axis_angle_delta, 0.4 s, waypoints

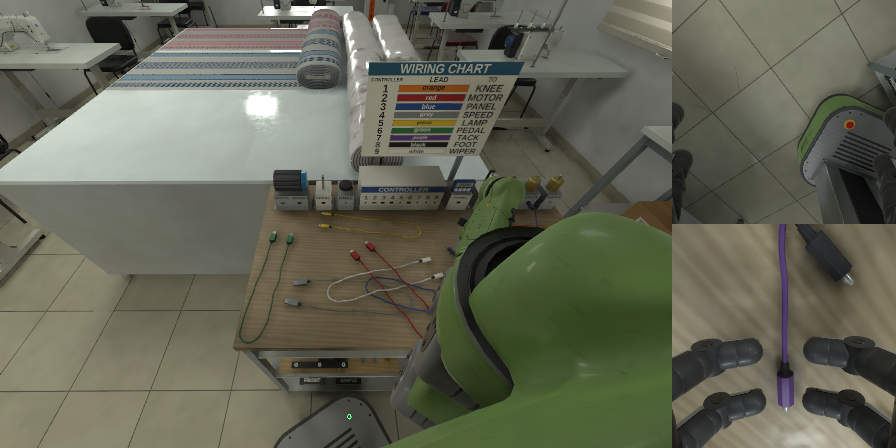R 297 -612 22, 0 0 -100, -32 95 0, 23, tips 18 -20 131, 18 19 131, -18 19 131, -18 -20 131. L 299 499 26, 0 0 -100, 38 -93 0, 126, tips 18 74 147, 18 -74 147, -18 -74 147, -18 74 147. Base. Head -30 50. Camera 98 -40 703, 56 -32 -76, -50 -87 0

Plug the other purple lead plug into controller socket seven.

right position: 0.0 0.1 -2.4; gripper: 2.3; thumb: 0.0 0.0 0.0; index: 0.0 0.0 0.0; middle: 0.0 0.0 0.0; ring: 0.0 0.0 0.0
left position: 0.0 0.0 0.0
base: 0.0 0.0 0.0
